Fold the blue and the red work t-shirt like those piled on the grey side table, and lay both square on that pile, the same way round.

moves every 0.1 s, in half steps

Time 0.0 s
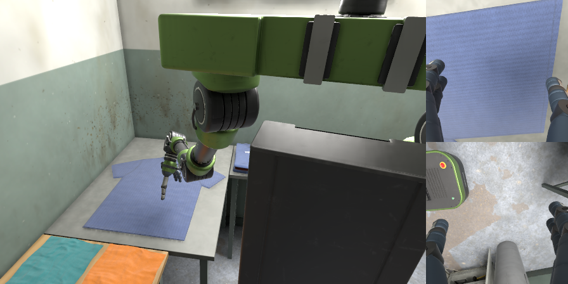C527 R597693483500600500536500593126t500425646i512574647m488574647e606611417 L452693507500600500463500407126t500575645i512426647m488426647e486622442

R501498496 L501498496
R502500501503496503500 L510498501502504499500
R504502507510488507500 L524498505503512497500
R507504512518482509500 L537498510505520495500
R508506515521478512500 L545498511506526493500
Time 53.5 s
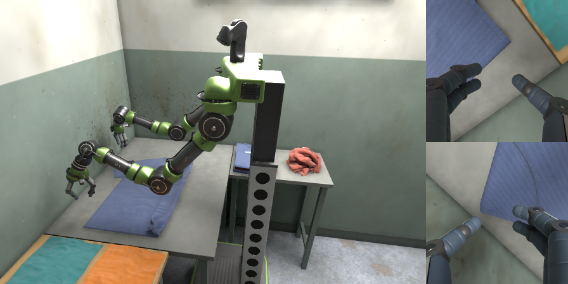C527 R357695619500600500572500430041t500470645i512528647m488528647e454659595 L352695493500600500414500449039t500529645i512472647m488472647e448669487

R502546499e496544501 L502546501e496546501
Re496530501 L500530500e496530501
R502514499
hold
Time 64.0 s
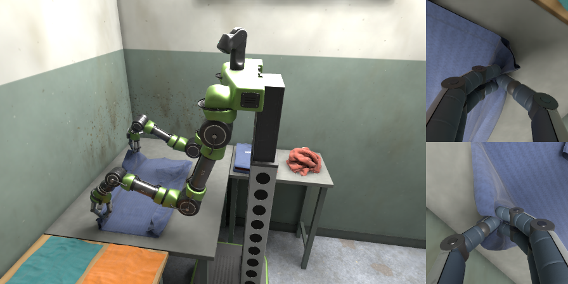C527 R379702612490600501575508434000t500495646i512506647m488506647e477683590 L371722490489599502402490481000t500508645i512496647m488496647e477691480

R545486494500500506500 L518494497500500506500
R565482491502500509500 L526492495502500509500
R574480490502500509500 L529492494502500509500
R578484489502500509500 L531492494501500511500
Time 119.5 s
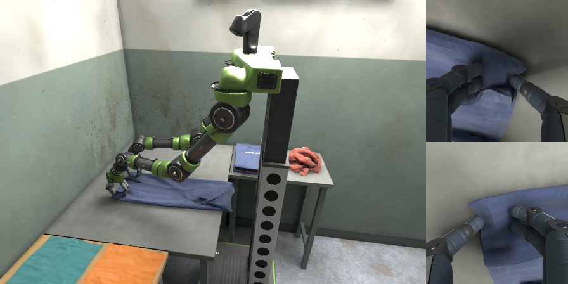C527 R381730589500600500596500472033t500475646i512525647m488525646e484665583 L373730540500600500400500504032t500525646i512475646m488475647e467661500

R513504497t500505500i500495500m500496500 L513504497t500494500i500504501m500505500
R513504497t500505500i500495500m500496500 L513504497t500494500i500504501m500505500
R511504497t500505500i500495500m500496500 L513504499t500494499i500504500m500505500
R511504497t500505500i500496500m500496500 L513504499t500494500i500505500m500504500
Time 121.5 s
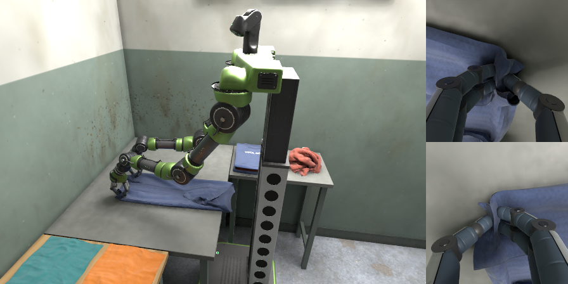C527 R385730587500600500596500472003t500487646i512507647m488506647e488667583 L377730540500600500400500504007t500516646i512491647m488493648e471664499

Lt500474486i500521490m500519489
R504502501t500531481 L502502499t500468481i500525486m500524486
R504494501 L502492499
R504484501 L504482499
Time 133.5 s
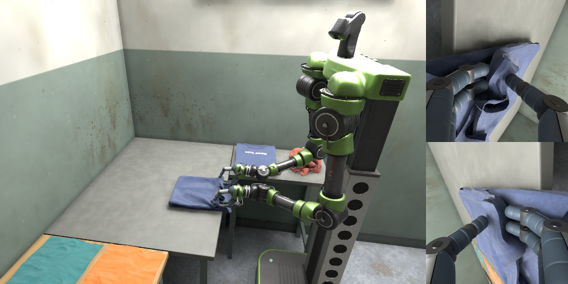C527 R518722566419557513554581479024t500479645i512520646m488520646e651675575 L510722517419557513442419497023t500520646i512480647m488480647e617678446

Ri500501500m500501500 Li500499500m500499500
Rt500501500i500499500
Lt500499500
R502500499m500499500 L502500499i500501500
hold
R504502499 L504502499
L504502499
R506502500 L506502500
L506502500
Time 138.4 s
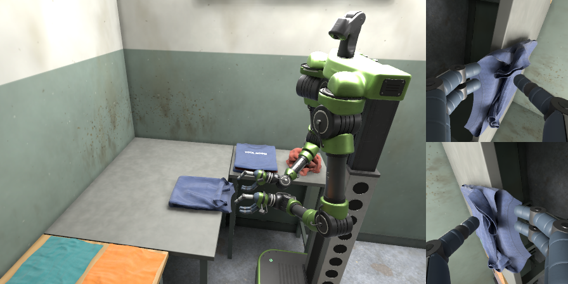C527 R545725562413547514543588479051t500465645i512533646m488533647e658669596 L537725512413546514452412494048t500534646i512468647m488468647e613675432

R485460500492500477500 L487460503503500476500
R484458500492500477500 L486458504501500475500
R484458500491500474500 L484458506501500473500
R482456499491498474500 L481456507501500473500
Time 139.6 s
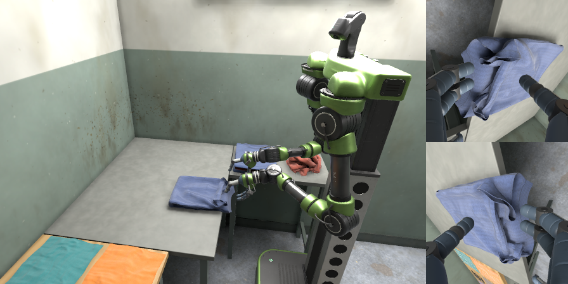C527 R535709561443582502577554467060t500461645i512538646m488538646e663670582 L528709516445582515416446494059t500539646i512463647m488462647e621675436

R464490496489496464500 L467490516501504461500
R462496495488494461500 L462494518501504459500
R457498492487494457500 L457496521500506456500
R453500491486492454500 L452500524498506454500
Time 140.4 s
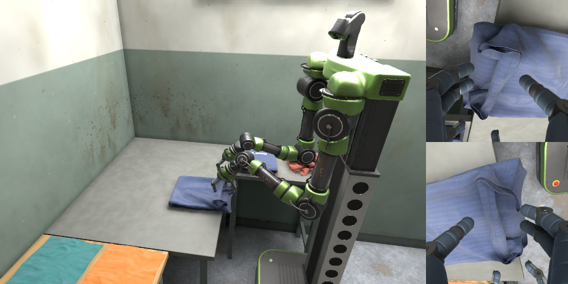C527 R521710559487598486595508469060t500461645i512538646m488538646e631679569 L514710523492598517400492500059t500539646i512463647m488462647e604679461

R451506490487492457500 L451506526502508455500
R455506491488492461500 L454506522501508459500
R460508493489494466500 L461508520502506465500
R466508495489494472500 L467508516502506471500
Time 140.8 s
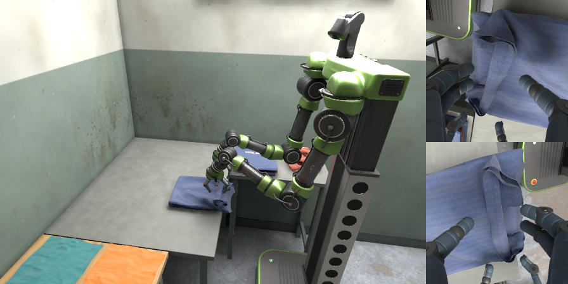C527 R514712558508597479595486473060t500461645i512538646m488538646e611678568 L508712527514598517401514504059t500539646i512463647m488462647e589677471

R474508495491496479500 L475508514502504478500
R484510498494496486500 L483508510502502484500
R492512498498498491500 L490512506501502490500
R496514499 L496514501
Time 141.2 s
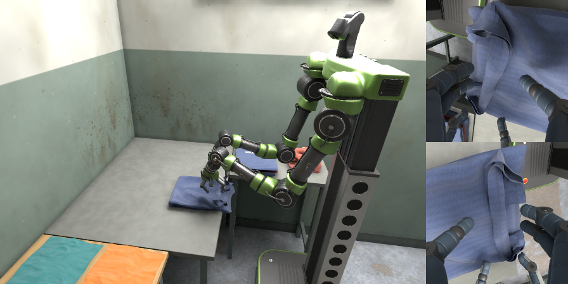C527 R511713557517596476594477475060t500461645i512538646m488538646e603677568 L505713529523596517403523505059t500539646i512463647m488462647e582675475

R501518498 L500518500
R501522498 L502522501
R502524499 L502526499
R502528501 L502526501
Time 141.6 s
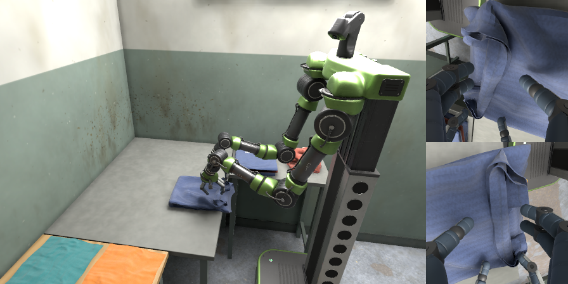C527 R511717557517596477594477475060t500461645i512538646m488538646e603677568 L505717529524596517403523506059t500539646i512463647m488462647e581675475

R502528501 L500528500
R502528501 L502528501
R502528499 L502528499
R502524499 L502526499
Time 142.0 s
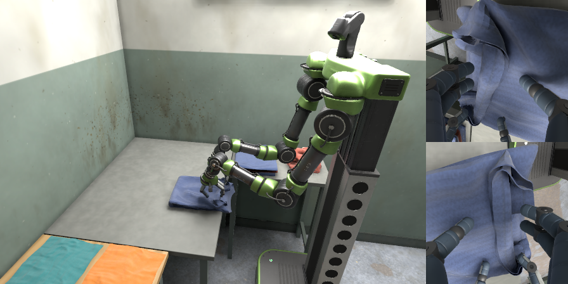C527 R511721557517596477594477475060t500461645i512538646m488538646e604677568 L505721529524596517403523506059t500539646i512463647m488462647e582675474

R502518499
hold
hold
hold
R500498500
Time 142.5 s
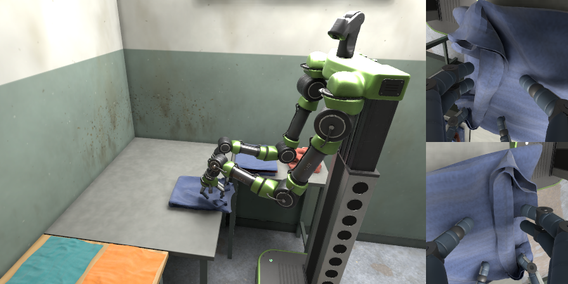C527 R511723557517596477594477475060t500461645i512538646m488538646e604677568 L505723529524596517403523506059t500539646i512463647m488462647e582675474

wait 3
R509498498 L507500498
R515498498 L514500496
R521498498 L523500494
R526498497 L529498494
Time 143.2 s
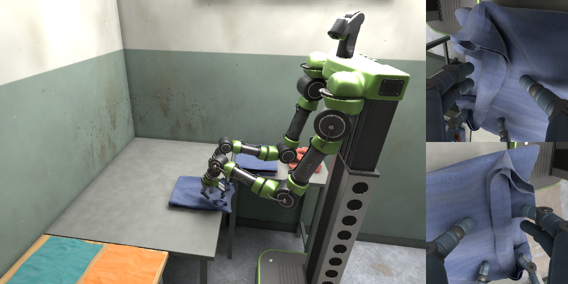C527 R513723557517596477594477475060t500461645i512538646m488538646e605677568 L506723528524596517403523506059t500539646i512463647m488462647e584676473

R530500498 L531498492
R534500497 L533498493
R536500498499500502500 L538500492499500502500
R538500496 L540500491
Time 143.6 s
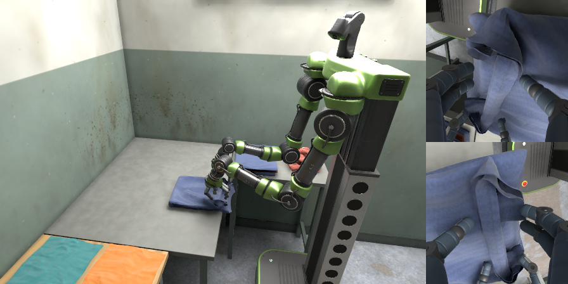C527 R517723557517596477594477475060t500461645i512538646m488538646e610678568 L511723527523596517403523506059t500539646i512463647m488462647e588677471

R543500495 L543500489
R543500495499500502500 L545500488501500502500
R545500496501500502500 L547500488
R545502496501500504500 L547500488501500504500
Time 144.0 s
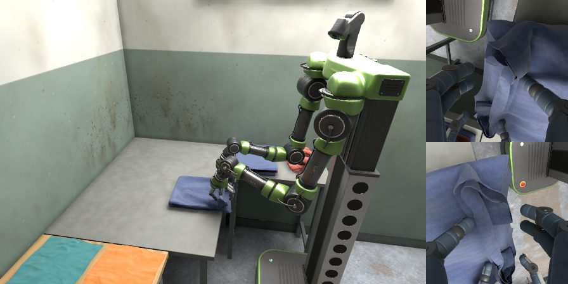C527 R524723556516596477594478475060t500461645i512538646m488538646e617679568 L517723526522596517402521506059t500539646i512463647m488462647e594678468

R545502496501500504500 L547502488
R545502496501500504500 L546502490501498504500
R545502496500502506500 L544504490500498506500
R543504495502502509500 L544504490500498508500
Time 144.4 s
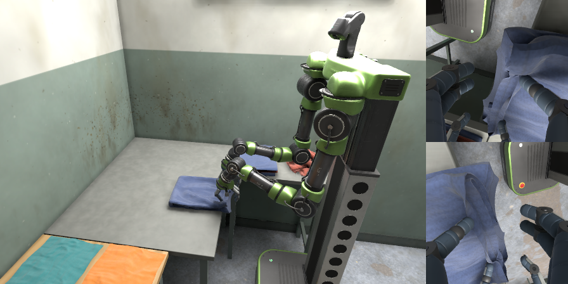C527 R530724555513596477595481475060t500461645i512538646m488538646e625679569 L524724524520596518402519505059t500539646i512463647m488462647e600679464

R543506495503502511500 L543506489501500511500
R543508495503500511500 L543506489501500511500
R540508497504500514500 L541508489501500513500
R538510496504502514500 L540510491500498515500
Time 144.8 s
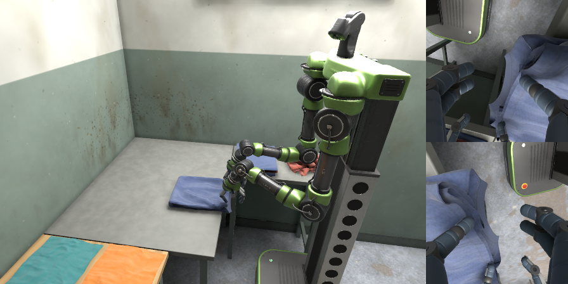C527 R536725555507597479596487474060t500461645i512538646m488538646e635679569 L531725522514597518401513505059t500539646i512463647m488462647e608679459

R535510495504502516500 L538510492500498516500
R532510497504502516500 L536510491500498516500
R530510496504502516500 L531510492500498516500
R528508497504502514500 L529510494500498516500
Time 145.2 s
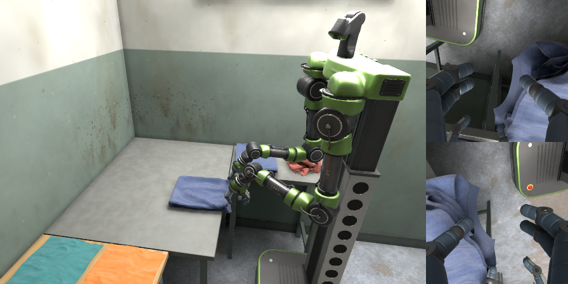C527 R541727554499598481596496473060t500461645i512538646m488538646e644677571 L536727521505598518400505504059t500539646i512463647m488462647e614679453

R526508497504500514500 L524508494502500515500
R521506498504500514500 L523508494502500515500
R519508497503500511500 L520508495501500513500
R515506498503502511500 L518506497501500511500
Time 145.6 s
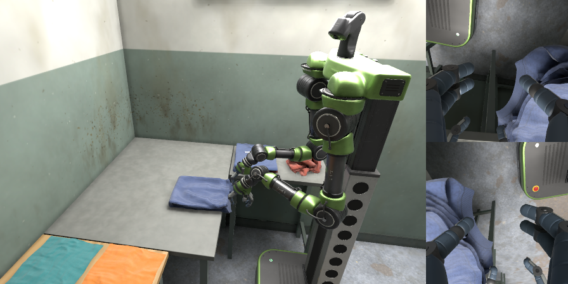C527 R544728554492598483596503472060t500461645i512538646m488538646e651675573 L539728520497598518400497503059t500539646i512463647m488462647e618678447

R511504499 L511504497
R507502498501500504500 L507502498501500504500
hold
hold
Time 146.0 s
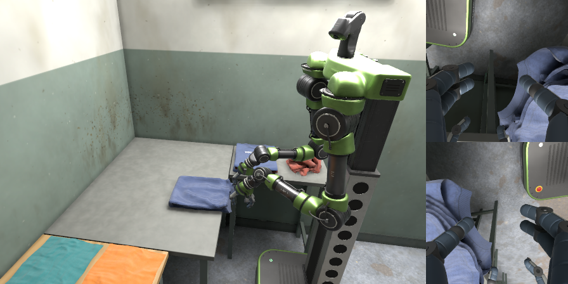C527 R545729554489598484596507472060t500461645i512538646m488538646e653675574 L540729520494598519400493503059t500539646i512463647m488462647e619677445

R502500501
hold
Rt500496500i500504500m500504500 Lt500504500i500496500m500496500
R504498501501500504500t500487500i500513500m500513500 L504500499499500504500t500512500i500487500m500488500
R508498500504500509500t500480500i500520500m500521500 L507500498499500510500t500520500i500480500m500480500
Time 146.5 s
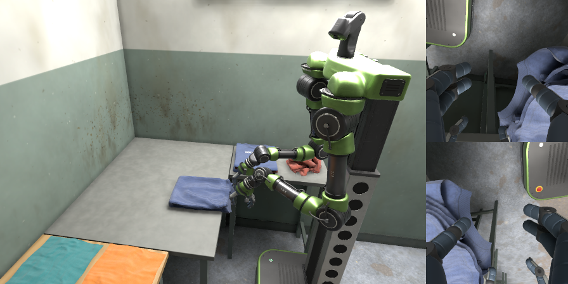C527 R546729554488598484596508472075t500453645i512545647m488545647e654675574 L540729520493598519400492503073t500546646i512456647m488456647e619677445

R510500501504500514500t500475500i500523500m500523500 L510500494498500514500t500525500i500475500m500476500
R512500501506500516500t500475500i500525500m500525500 L512500495500498516500t500524500i500477500m500475500
R512500501506500516500 L510498494499498518500
R512500501507500519500 L510500494499500518500t500510499i500490499m500490499
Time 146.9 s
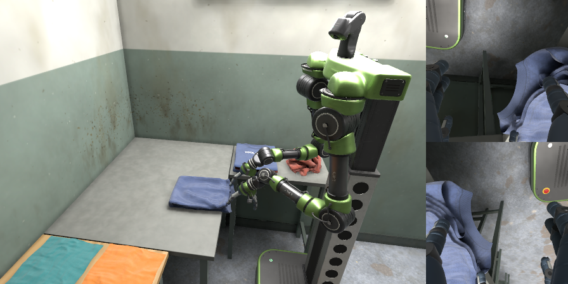C527 R547729554480597487595516472126t500426645i512573647m488573647e658673577 L542729519484597518401484503126t500572646i512429647m488428647e621676441

R512500501507502519500 L510500494499500518500
R510500503507502519500 L510500494498500520500
R510500503507500521500 L510502494500500521500
R510502503507500521500 L510502494500500523500
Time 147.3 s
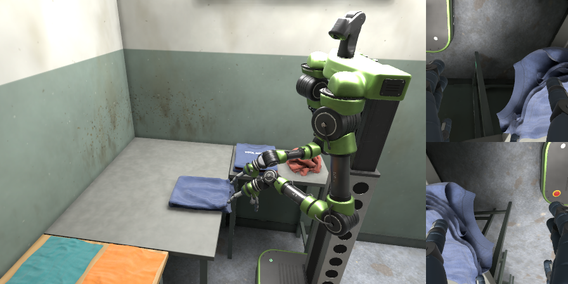C527 R548729555470595492592527473126t500425645i512574647m488574647e662671580 L543729518474595518404473503126t500576645i512426647m488426647e622675437

R512502503507500521500 L508502494500500523500
R510502503507500521500 L508502494500500523500
R510502503508500523500 L508502494500500523500
R508502502508500523500 L508502494499500525500
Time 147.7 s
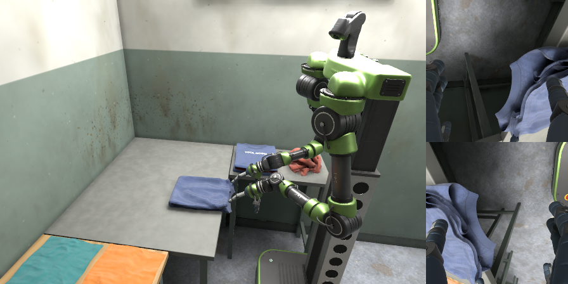C527 R549729555459591495589538474126t500425645i512574647m488574647e666668585 L543729517463591517408462503126t500576645i512426647m488426647e621674432

R507504504508500523500 L506502493497500524500
R507502504508500523500 L505502495499500525500
R507504504508500523500 L504504495499498525500
R505504504508500525500 L504504495499498525500
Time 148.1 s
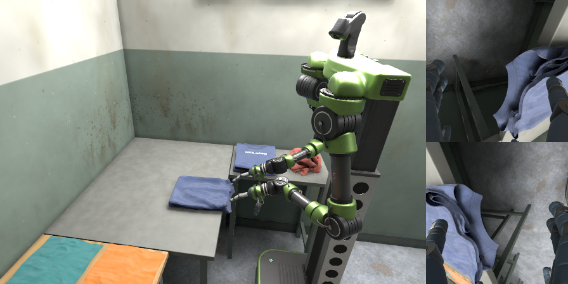C527 R550730556448586499583550476126t500425645i512574647m488574647e667666591 L544730516451585517414450502126t500576645i512426647m488426647e619673429

R505504504508500525500 L504504495499500527500
R503504503509500526500 L504504495499500527500
R503502503509502526500 L504504493499500527500
R503502503508502525500 L502504494499500525500
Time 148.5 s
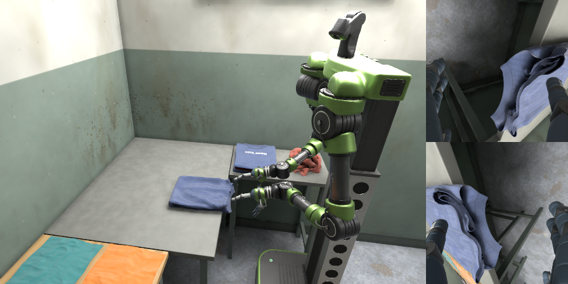C527 R551730557437578504576562478126t500425645i512574647m488574647e665666596 L544730515439578516422438503126t500576645i512426647m488426647e616673427

R503504503508500525500 L502504494499498525500
R501504504508500525500 L499504496499498525500
R495504505508500525500 L493504496499500527500
R484506506508502525500 L484506498499500527500
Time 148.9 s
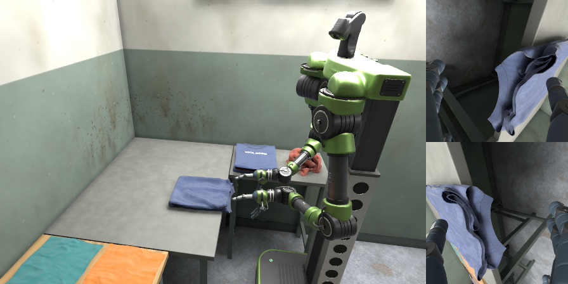C527 R550731558428569507567572481126t500425645i512574647m488574647e662666599 L543731514429569515431428502126t500576645i512426647m488426647e614673427

R473508507509502527500 L471508498500500529500
R462508510509502527500 L460510501500498529500
R453510512509500527500 L449510502500498529500
R444510513509500527500 L445512503501498527500
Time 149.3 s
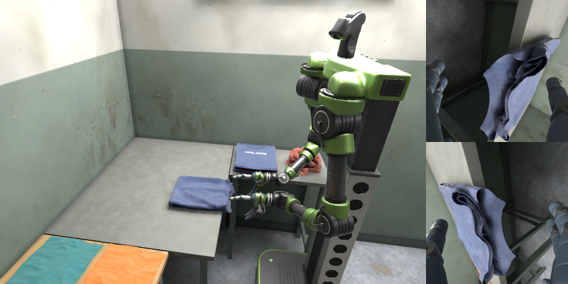C527 R544732560418557511555582484126t500425645i512574647m488574647e659669595 L537732515419557515443418502126t500576645i512426647m488426647e614675432

R440512512509500526500 L441512504501500527500
R440514512508502523500 L439512504499500525500
R442514513507502521500 L441512504500500521500
R447512512505502518500 L447512504499498518500
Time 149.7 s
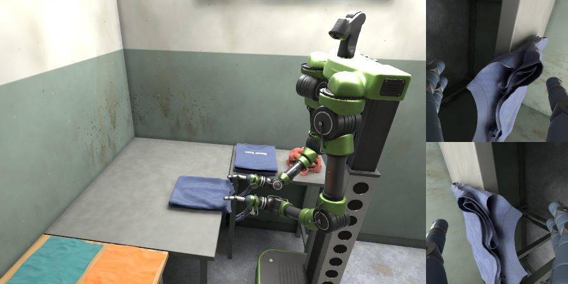C527 R535733562412545513544589487126t500425645i512574647m488574647e655673585 L527734515412546515454411501126t500576645i512426647m488426647e615677440

R454512510504500514500 L455512504500498515500
R463512506 L463512504
R472512504501500504500 L472512503
R480512505 L479514502499500502500
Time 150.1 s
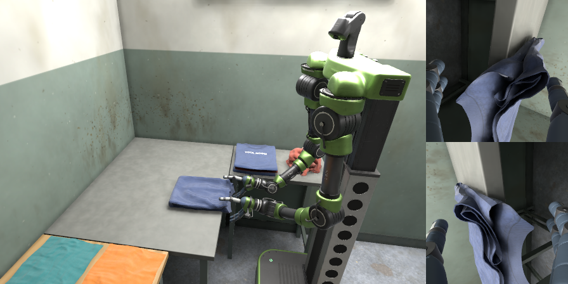C527 R529735563410541514540591488126t500425645i512574647m488574647e649675579 L521735516410541514459409501126t500576645i512426647m488426647e613678447

R485512502 L483512501
R487514503 L487514501
R489516501501500498500 L489514501501500498500
R489516501 L489516501
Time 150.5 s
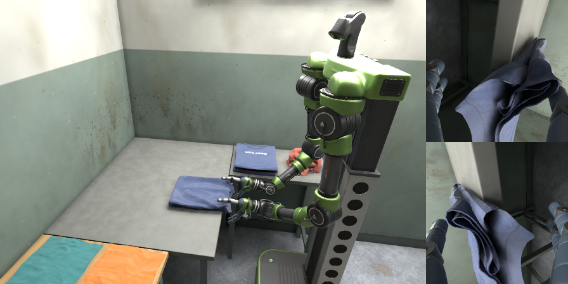C527 R526738563410541514540591488126t500425645i512574647m488574647e647676577 L519738516410541514459409501126t500576645i512426647m488426647e612679449

R491516502499500496500 L491514502499500496500
R493516502499500496500 L494516500499500496500
R496516501500500494500 L496514501500500494500
R496516501500500494500 L496514501500500494500
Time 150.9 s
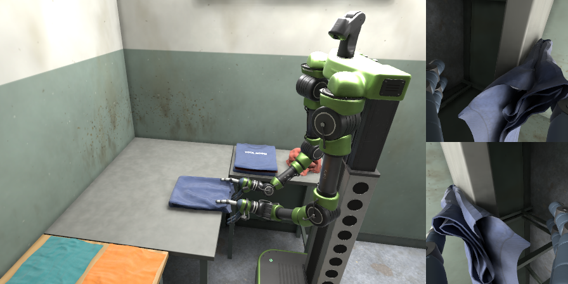C527 R525740564411543514542590488126t500425645i512574647m488574647e645677576 L518740517411543514456410501126t500576645i512426647m488426647e611679451

R496516499500500494500 L498514501500500494500
R498514499498500493500 L498512499498500493500
L500508500
L500504500
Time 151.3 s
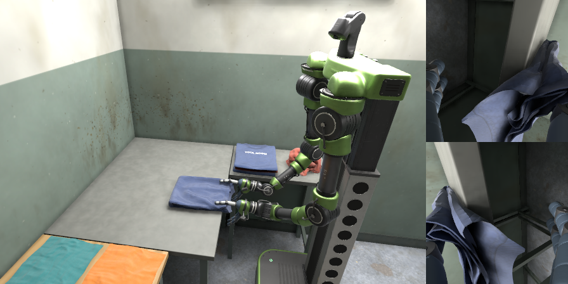C527 R525743564412546514545588487126t500425645i512574647m488574647e644677575 L517742517412546514453412502126t500576645i512426647m488426647e611679452

R502502501501500498500
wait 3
R502500499 L504500499
R507500498 L507500498
R509500496 L511500497
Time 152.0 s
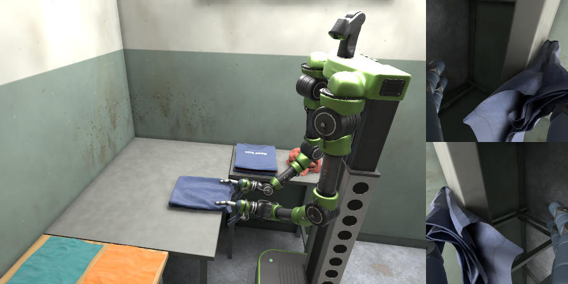C527 R525743564413547514545588488126t500425645i512574647m488574647e644677575 L518743517413547514453412502126t500576645i512426647m488426647e611679452

R513500497499500502500 L513500497
R515500498 L515502498501500502500
R517502499 L516502496
R519502497501500502500 L518502497
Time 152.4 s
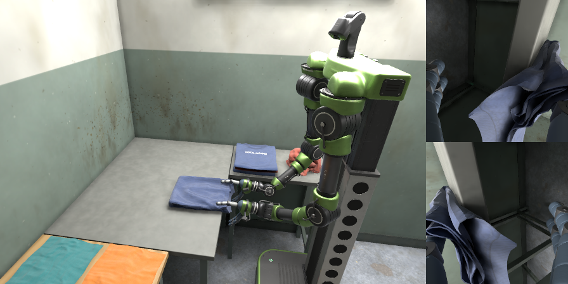C527 R527743563412546514545588487126t500425645i512574647m488574647e645677576 L520743516412546514454411502126t500576645i512426647m488426647e611679451

R519502497 L519502497499500502500
R520502495501500502500 L519502497
R519502497 L520502495499500502500
R519502497499500502500 L520502495
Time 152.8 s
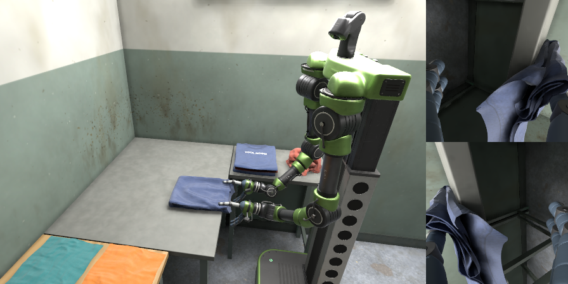C527 R530744563412545514544589488126t500425645i512574647m488574647e646676577 L522743516412545514454411502126t500576645i512426647m488426647e612679450

R519502497499500502500 L519502497501500502500
R518502497 L518502497
R515502498 L515502498
R513502497501500502500 L513502497499500502500
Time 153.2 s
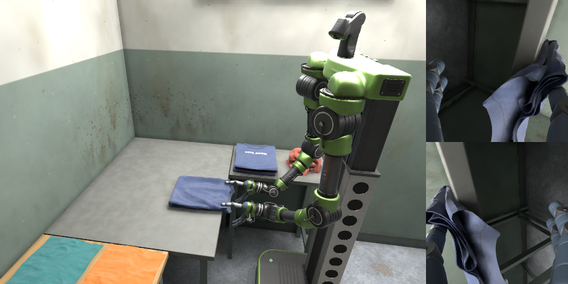C527 R532744562412545514543589488126t500425645i512574647m488574647e647676579 L525744515411544514455411502126t500576645i512426647m488426647e612679449

R511500499 L511502499
hold
R504500499
hold
